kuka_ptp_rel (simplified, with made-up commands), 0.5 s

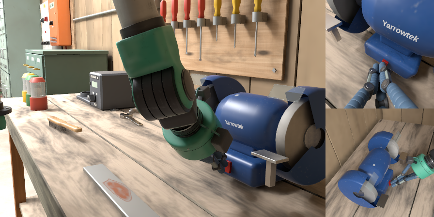R joints -64 7 59 96 112 41 -30, 148 654 35, -34 69 -64, 33 73 60, 2. Torso joints 161. Camera 710 192 297, -86 48 -18, 49 87 0

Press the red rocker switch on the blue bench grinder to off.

PTP_REL {A1 4.72, A2 -5.21, A3 -1.09, A4 6.27, A5 -4.99, A6 1.35, A7 0.74}
GRIP(42.2)
